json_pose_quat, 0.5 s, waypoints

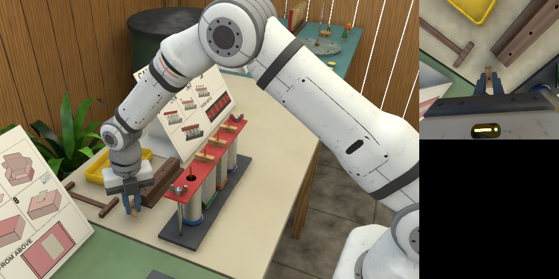R 657 19 34, -1 0 -100, -62 -78 0, 14. Base. Camera 150 509 686, 42 -72 -55, -86 -51 1
{"arm": {"position": [0.657, 0.019, 0.034], "rotation": [0.001, 0.944, -0.331, -0.003], "gripper": 0.014}, "base": [0.000, 0.000, 0.000]}

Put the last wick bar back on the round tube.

{"arm": {"position": [0.640, 0.011, 0.121], "rotation": [0.002, 0.958, -0.288, -0.005], "gripper": 0.000}}
